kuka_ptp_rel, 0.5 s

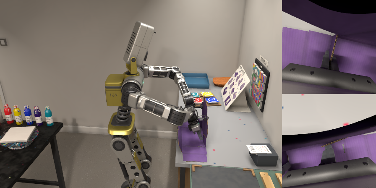R joints 80 33 -107 103 51 -67 86, 484 -118 35, 41 -2 -91, -5 -100 1, 0. L joints 82 21 -110 94 67 -65 78, 459 56 17, 22 -1 -98, -6 -100 0, 3. Torso joints 442. Base. Camera 219 -1530 961, -7 91 -40, 100 7 -3

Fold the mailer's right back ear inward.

R: PTP_REL {A1 1.22, A2 14.17, A3 1.13, A4 3.25, A5 15.88, A6 4.36, A7 -16.24}
L: PTP_REL {A1 -0.02, A2 0.03, A3 0.00, A4 -0.05, A5 0.02, A6 0.05, A7 -0.07}
L: GRIP(5.0)
